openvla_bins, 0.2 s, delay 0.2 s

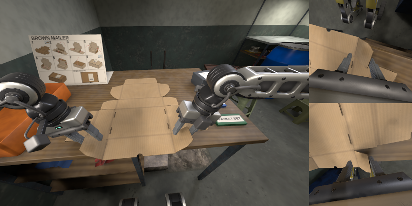R 103 102 367, -27 73 63, 96 14 25, 50. L -213 120 347, 27 70 66, -96 26 12, 50. Base. Head -5 42. Camera 376, 0 -74 -67

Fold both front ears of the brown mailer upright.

105 128 125 127 129 127 116 152 125 128 128 126 130 116 128 128 128 128 128
